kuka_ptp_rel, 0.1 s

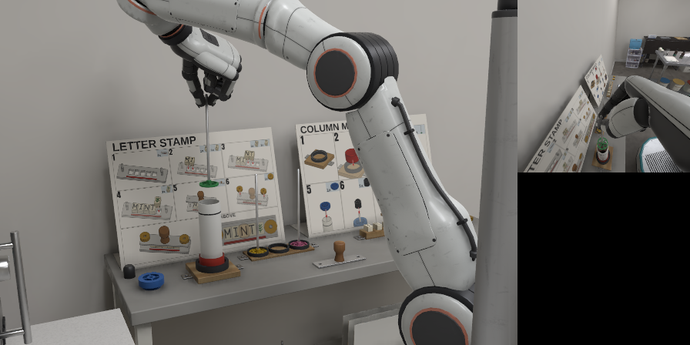R joints -8 19 59 -90 119 88, 688 -115 397, 51 -26 -82, -45 -89 0, 0, tips 21 56 177, 23 78 178, 9 63 91, -15 60 81, -31 59 74. Torso joints 465. Camera -251 672 515, 69 -69 -23, -71 -70 -2

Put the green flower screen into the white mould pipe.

PTP_REL {A1 -0.16, A2 0.07, A3 0.19, A4 0.05, A5 -0.08, A6 0.35}
GRIP(0.3)
